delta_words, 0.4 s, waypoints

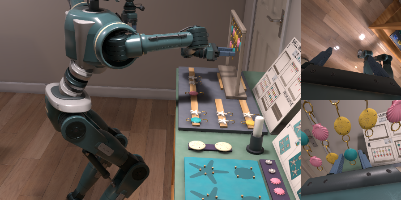R 395 562 1805, 100 1 -3, -3 1 -100, 44. L -103 592 2212, 0 100 0, 42 0 -91, 110. Base. Camera 722, 1 41 91, 100 -2 0

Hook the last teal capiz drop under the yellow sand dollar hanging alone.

R left 17 up 1 near 1 tipleft 5 B500500500
